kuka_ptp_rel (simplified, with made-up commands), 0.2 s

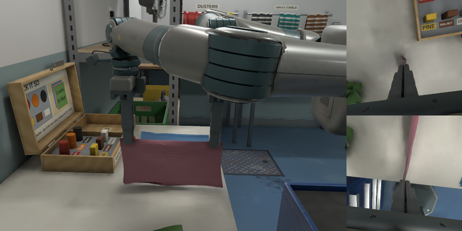R joints 102 -16 -91 84 -78 87 -86, 445 248 137, 0 -1 -100, 10 -100 1, 2. L joints 98 41 -91 89 96 -94 54, 663 269 137, 0 0 -100, 10 -100 0, 2. Torso joints 608. Base. Camera 444 941 426, 15 -94 -31, -99 -16 1

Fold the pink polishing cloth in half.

R: GRIP(3.1)
L: PTP_REL {A1 0.01, A2 -0.01, A3 0.04, A4 -0.07, A5 0.00, A6 -0.06, A7 -0.06}
L: GRIP(3.2)
